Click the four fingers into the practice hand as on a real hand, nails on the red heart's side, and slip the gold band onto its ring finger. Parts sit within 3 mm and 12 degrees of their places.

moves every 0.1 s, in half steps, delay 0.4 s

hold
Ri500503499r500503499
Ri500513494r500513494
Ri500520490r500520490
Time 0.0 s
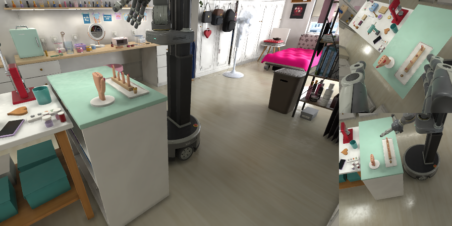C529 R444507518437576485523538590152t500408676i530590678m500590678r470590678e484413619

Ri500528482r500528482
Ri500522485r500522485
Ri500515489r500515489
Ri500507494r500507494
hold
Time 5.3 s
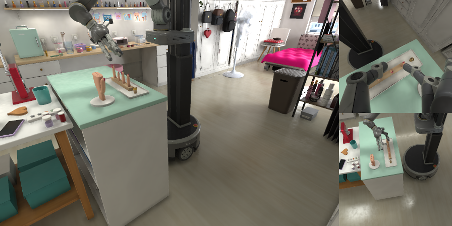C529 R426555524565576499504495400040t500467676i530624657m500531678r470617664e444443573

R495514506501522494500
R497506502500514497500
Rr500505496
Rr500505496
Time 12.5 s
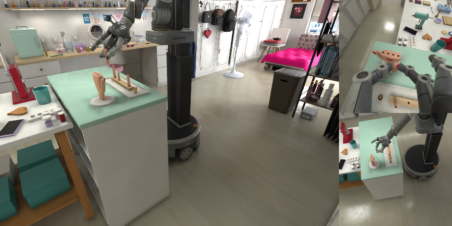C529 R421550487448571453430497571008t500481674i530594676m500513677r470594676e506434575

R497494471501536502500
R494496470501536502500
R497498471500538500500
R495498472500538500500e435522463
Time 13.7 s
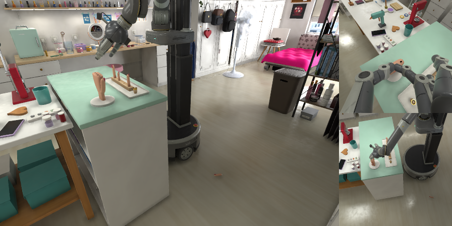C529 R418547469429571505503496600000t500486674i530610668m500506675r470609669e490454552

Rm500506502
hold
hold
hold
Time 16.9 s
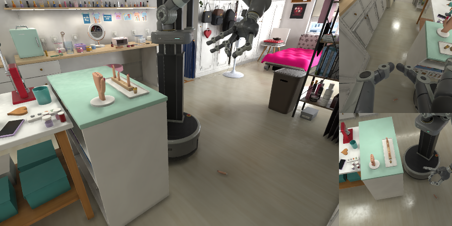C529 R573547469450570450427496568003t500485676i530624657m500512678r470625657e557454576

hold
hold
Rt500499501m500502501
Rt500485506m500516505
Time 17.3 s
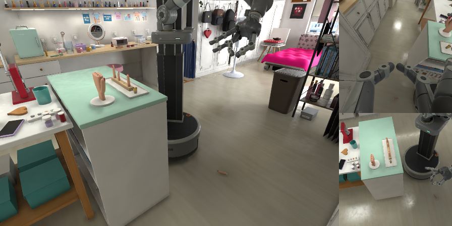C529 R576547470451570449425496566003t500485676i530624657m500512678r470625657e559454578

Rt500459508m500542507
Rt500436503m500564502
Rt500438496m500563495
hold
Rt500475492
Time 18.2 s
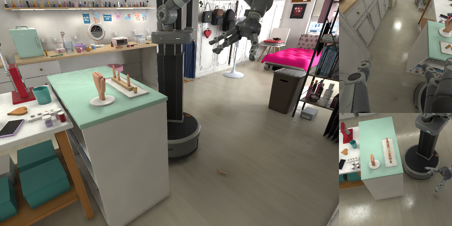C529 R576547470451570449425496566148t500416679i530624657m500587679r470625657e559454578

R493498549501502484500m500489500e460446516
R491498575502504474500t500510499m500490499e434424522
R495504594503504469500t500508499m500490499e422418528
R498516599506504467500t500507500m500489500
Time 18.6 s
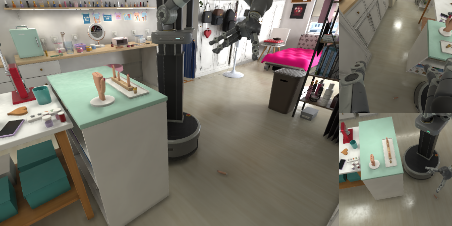C529 R576547471452571449425497566152t500410676i530624657m500587679r470625657e558453578

R502534594508506465500t500507500m500488500
R506552586510508469500t500507500m500488500
R508564577512508472500t500507500m500488500
R510574566510510473500t500507500m500488500e486498490
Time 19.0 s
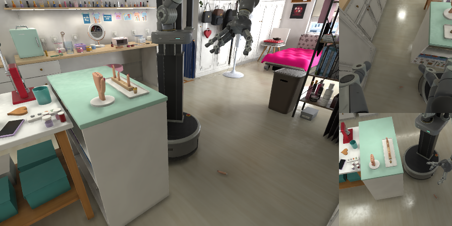C529 R575548489466580450428512568125t500423676i530624657m500572678r470625657e546438583

R512580560512512475500t500508500m500488500
R513586554513512476500t500509500m500488497
R517586552513512476500t500510500m500488491e511522470
R518588551513514476500t500510499m500487485e516528467
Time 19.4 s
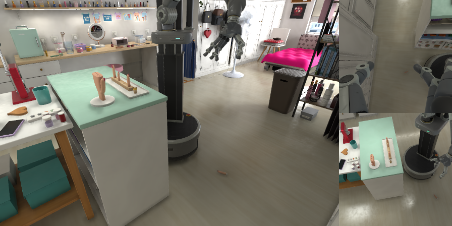C529 R576560507484589457436524573104t500431676i530624657m500558678r470625657e539431589

R518588546513518476500t500510499m500488485
R521590544514520478500t500509500m500489491
R524590542514520478500t500511495m500492496e532546465
R524588537513522476500t500512489m500497499
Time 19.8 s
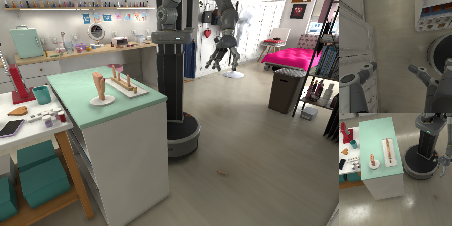C529 R580580520496594466449528581078t500440676i530624657m500542672r470625657e540434584

R524588534514524478500t500512485m500497499
R526586530512526479500t500513486
R526584526512528479500t500510491
R526582523512528479500t500508496
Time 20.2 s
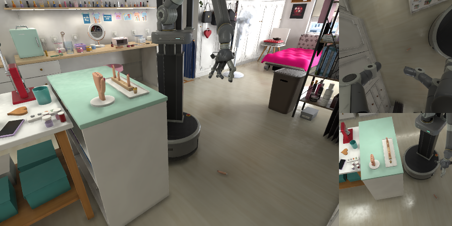C529 R586600530508597475467526591054t500452674i530624657m500529661r470625657e548443578

R525580519512528479500t500500503i500499500m500495498r500499501
R526578516511528480500t500492505i500500499m500500501r500499500e538570488
R527576510509528481500t500501500i500501499m500501500r500500499e543576499
R530576511509528481500t500504498m500502501r500501499
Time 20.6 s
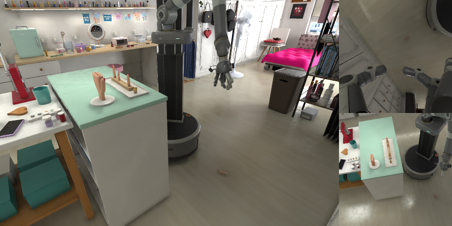C529 R592619537518597482491520598037t500467658i530624657m500527660r470625657e558456574

R527576508506530481500i500501500
R526574502506530481500
R526566502506526484500e523574498
R520552498504522488500e524562510
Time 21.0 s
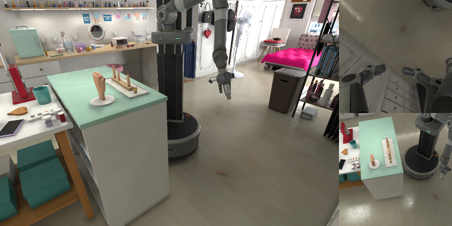C529 R598636541528595485516511598038t500466660i530625656m500527660r470624657e566472571

R515536497503514490500e517542510
R506516498501506494500e507522503
hold
hold
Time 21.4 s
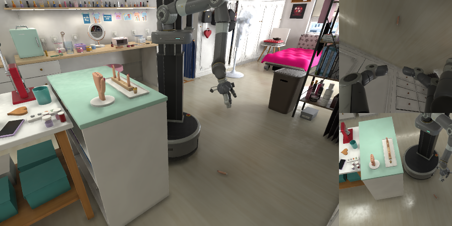C529 R604652542536592483537502593034t500470658i530625656m500527660r470625656e572489569

hold
R502500499
R502504499e501504502
R500510500e500510500
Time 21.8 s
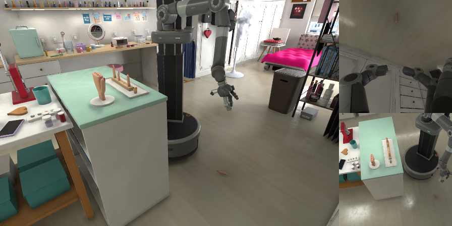C529 R605655541538591482542500591033t500470658i530625657m500527660r470625657e574495570

R498518501e500518500
R499524498e500524500
R500530500e500530500
R500536500e500536500
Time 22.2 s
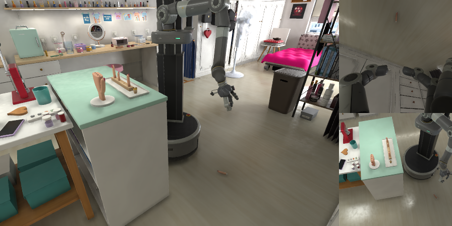C529 R605656541538591482542500591033t500470658i530625657m500527660r470625657e574495571

R500542500e500542500
R500546500e500546500
R498546501e500546500
R498546501e501546502
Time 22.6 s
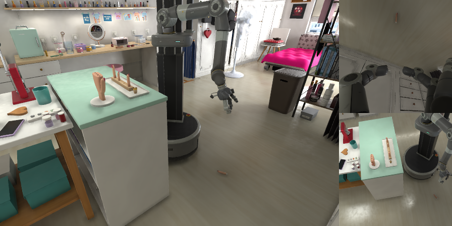C529 R605662541538591482542500591033t500470658i530625657m500527660r470625657e574501570

R500544500e501544502
R500542500e500542500
R500540500e500538500
R500536500e500536500
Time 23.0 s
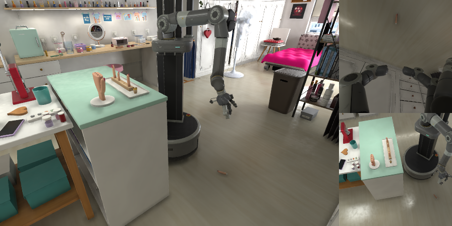C529 R605672541538591482542500591033t500470658i530625657m500527660r470625657e574511570

R500534500e500534500
R498534501e500534500
R498536501e500536500
R500536500e500536500
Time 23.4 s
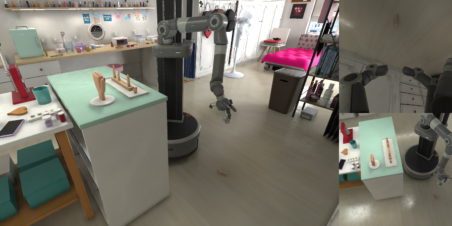C529 R605682541538591482542500591033t500470658i530625657m500527660r470625657e574521571

R500532500e500532500
R500530500e500530500
R500530500e500530500
R500530500e500530500
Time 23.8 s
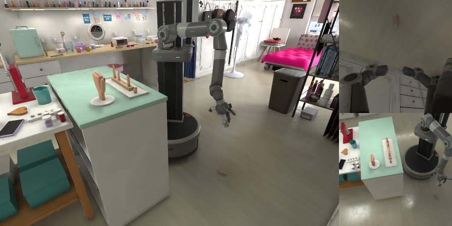C529 R605690541538591482542500591033t500470658i530625657m500527660r470625657e574529571

R500530500e500530500
R500530500e500530500
R500530500e500530500
R498530501e500530500
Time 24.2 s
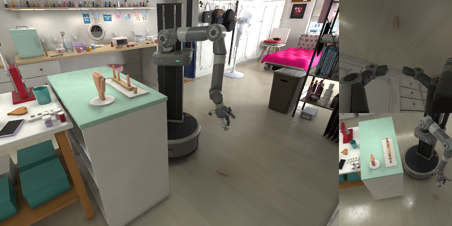C529 R605697541538591482542500591033t500470658i530625657m500527660r470625657e574536570

R497530500e500530500
R499530498e500530500
R500530500e500530500
R500530500e500530500
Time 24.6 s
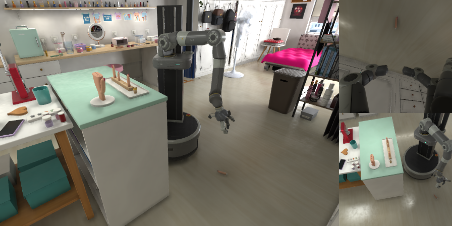C529 R606703541538591482542500591033t500470658i530625657m500527660r470625657e574543570

R500530500e500530500
R500530500e500530500
R500528500e500528503
R500534500e500534503
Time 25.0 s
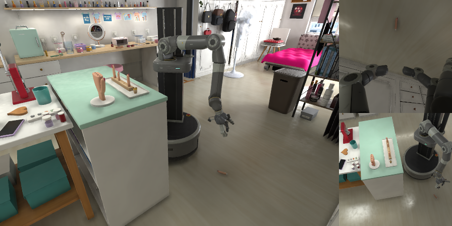C529 R605710541538591482542500591033t500470658i530625657m500527660r470625657e574549570

R500540500e500540500
R500540500e499538498
R500538500e500538500
R500540500e500538500
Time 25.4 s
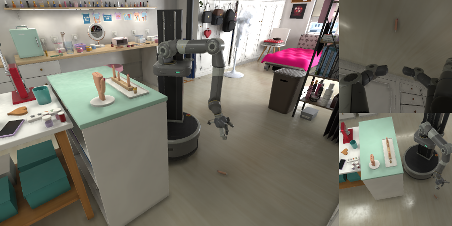C529 R605717541538591482542500591033t500470658i530625657m500527660r470625657e574556571

R500536500e500536500
R498534501e500534500
R500534500e500534500
R500536500e500534500
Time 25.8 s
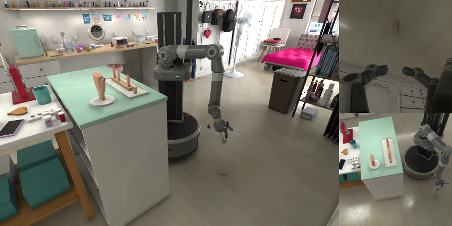C529 R605726541538591482542500591033t500470658i530625657m500527660r470625657e574565571

R500534500e500532500
R500530500e500530500
R500528500e500528503
R500534500e500534503
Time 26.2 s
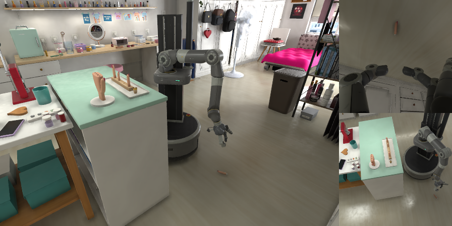C529 R605734541538591482542500591033t500470658i530625657m500527660r470625657e574573570

R500538500e500538500
R500534500e499534498
R500526500e497528500
R498522501e498520501
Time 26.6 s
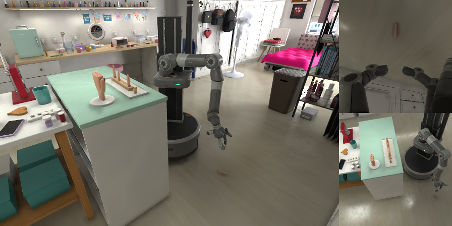C529 R605741541538591482542500591033t500470658i530625657m500527660r470625657e574580571

R500514500
R502506499
hold
hold
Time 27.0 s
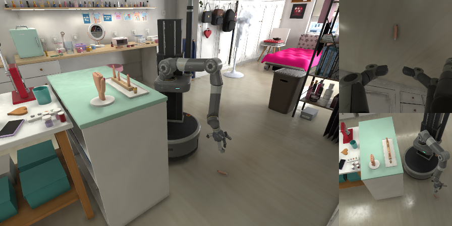C529 R605749541538591482542500591033t500470658i530625657m500527660r470625657e574588571

hold
Re500502500
R500506500e500506500
R500516500e500516500
R500528500e500528500
R500540500e501538502
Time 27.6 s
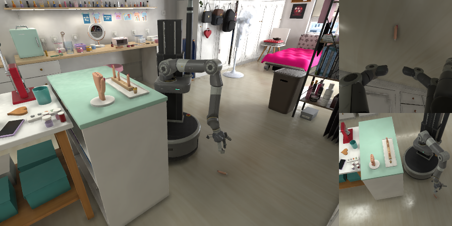C529 R605750541538591482542500591033t500470658i530625657m500527660r470625657e574590570

R500548500e501548502
R500548500e500548500
R498546501e500546500
R498542501e500542500
